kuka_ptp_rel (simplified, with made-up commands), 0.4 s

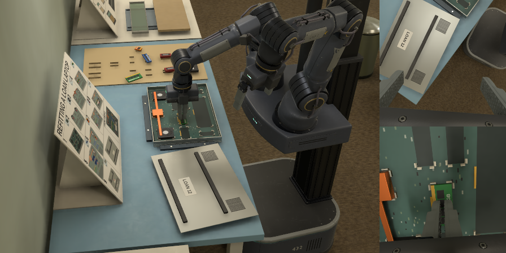R joints -70 72 -67 88 48 67 97, 457 38 809, 0 0 -100, -99 15 0, 5. L joints -2 1 -27 69 -1 102 -94, 359 413 1112, 11 -26 -96, -92 -39 0, 110. Torso joints 401. Base. Camera 867 1501 1907, -23 -76 -60, -96 28 1

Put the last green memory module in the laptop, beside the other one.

R: PTP_REL {A1 6.78, A2 -5.54, A3 -2.78, A4 0.90, A5 -6.65, A6 -0.21, A7 -12.35}
R: GRIP(44.6)
L: PTP_REL {A1 0.01, A2 -0.05, A3 -0.01, A4 0.19, A5 -0.02, A6 -0.15, A7 -0.03}
SET_torso({t1 0.8})
